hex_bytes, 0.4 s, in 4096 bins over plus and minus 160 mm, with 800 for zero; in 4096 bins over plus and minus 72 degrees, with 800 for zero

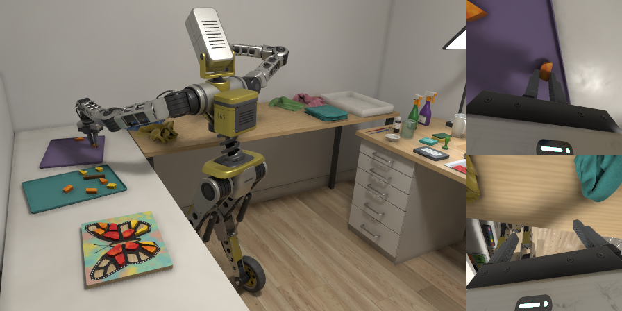R -41 493 2091, 0 100 0, 68 0 74, 110. L -682 718 1813, 4 99 17, 97 0 -23, 20. Base. Camera 750, 1 39 92, 100 -1 0

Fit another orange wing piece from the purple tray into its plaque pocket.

8008008008008008000006BC8FA63381980073BDDF800800800
